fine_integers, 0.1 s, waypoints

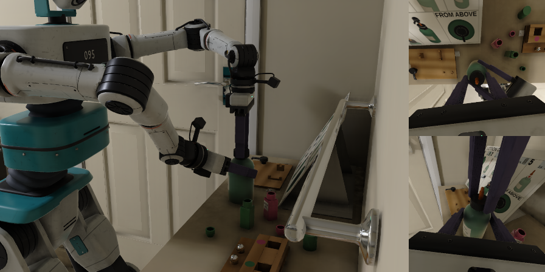R 501 171 93, 55 72 -42, 79 -61 0, 73. L 500 168 152, 0 0 -100, 0 -100 0, 53. Base. Camera 674 -901 503, -25 93 -28, 97 25 -1
50074,17057,9298,-20700,-10241,-13237,7340,49951,16755,15154,31398,40,-4,5272,0,0,0

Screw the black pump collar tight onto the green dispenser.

50068,17053,9160,-20735,-10248,-13180,6325,49899,16786,15157,30919,5445,-11,5272,12,-5,-2
